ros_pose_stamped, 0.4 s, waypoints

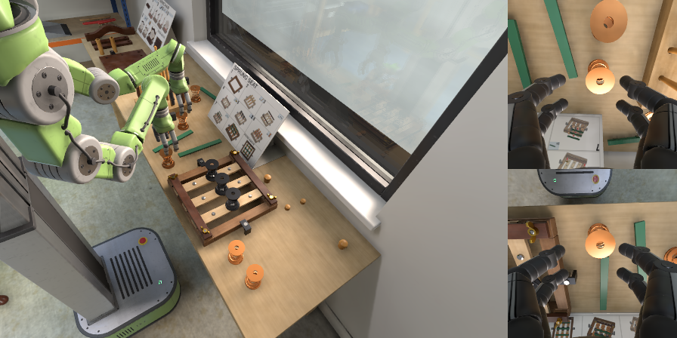R 365 112 131, 0 -1 -100, -1 100 -1, 68, tips 18 -42 147, 18 42 147, -18 42 146, -18 -42 146. L 509 312 132, -1 -1 -100, -1 100 -1, 68, tips 19 42 146, 18 -42 147, -18 -42 147, -18 42 146. Base. Camera 165 -698 911, 42 51 -75, 84 -54 9
right_pose: {position: {x: 0.3649, y: 0.1120, z: 0.1313}, orientation: {x: 0.004, y: -1.000, z: 0.007, w: 0.000}}
right_gripper: {position: 0.0678}
right_thumb: {thumb_x: 0.0183, thumb_y: -0.0420, thumb_z: 0.1465}
right_index: {index_x: 0.0184, index_y: 0.0417, index_z: 0.1470}
right_middle: {middle_x: -0.0184, middle_y: 0.0421, middle_z: 0.1464}
right_ring: {ring_x: -0.0184, ring_y: -0.0422, ring_z: 0.1463}
left_pose: {position: {x: 0.5094, y: 0.3116, z: 0.1318}, orientation: {x: 0.007, y: -1.000, z: 0.005, w: 0.003}}
left_gripper: {position: 0.0683}
left_thumb: {thumb_x: 0.0188, thumb_y: 0.0421, thumb_z: 0.1465}
left_index: {index_x: 0.0184, index_y: -0.0422, index_z: 0.1470}
left_middle: {middle_x: -0.0184, middle_y: -0.0421, middle_z: 0.1466}
left_ring: {ring_x: -0.0184, ring_y: 0.0423, ring_z: 0.1461}
base: {forward: 0.0000, left: 0.0000, turn_left: 0.000}

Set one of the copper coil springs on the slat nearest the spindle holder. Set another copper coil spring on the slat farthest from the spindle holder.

right_pose: {position: {x: 0.3600, y: 0.1265, z: 0.1173}, orientation: {x: 0.004, y: -1.000, z: 0.000, w: 0.000}}
right_gripper: {position: 0.0676}
right_thumb: {thumb_x: 0.0183, thumb_y: -0.0424, thumb_z: 0.1464}
right_index: {index_x: 0.0184, index_y: 0.0418, index_z: 0.1469}
right_middle: {middle_x: -0.0184, middle_y: 0.0421, middle_z: 0.1468}
right_ring: {ring_x: -0.0184, ring_y: -0.0424, ring_z: 0.1464}
left_pose: {position: {x: 0.5107, y: 0.3273, z: 0.1159}, orientation: {x: 0.008, y: -1.000, z: 0.000, w: 0.001}}
left_gripper: {position: 0.0686}
left_thumb: {thumb_x: 0.0188, thumb_y: 0.0422, thumb_z: 0.1464}
left_index: {index_x: 0.0184, index_y: -0.0423, index_z: 0.1470}
left_middle: {middle_x: -0.0184, middle_y: -0.0422, middle_z: 0.1465}
left_ring: {ring_x: -0.0184, ring_y: 0.0431, ring_z: 0.1461}
base: {forward: 0.0001, left: 0.0000, turn_left: 0.000}
